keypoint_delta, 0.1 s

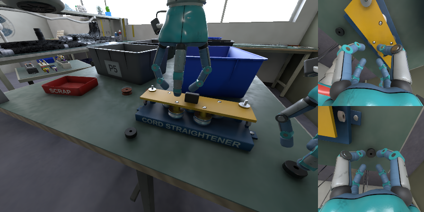R 232 156 112, -1 100 0, 54 1 -84, 39, tips 0 -26 123, 26 0 123, 0 26 123, -26 0 123. L 42 96 233, 1 100 -1, 22 1 98, 40, tips 0 26 123, 27 0 123, 0 -27 123, -27 0 123. Base. Head 22 32. Camera 208, 0 54 84, 100 0 0

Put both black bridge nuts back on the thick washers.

R500500500502500496497500504t500500500i500500500m500500500r500500500 L459505487490501505507501494t500500500i500500500m500500500r500500500 B500500500
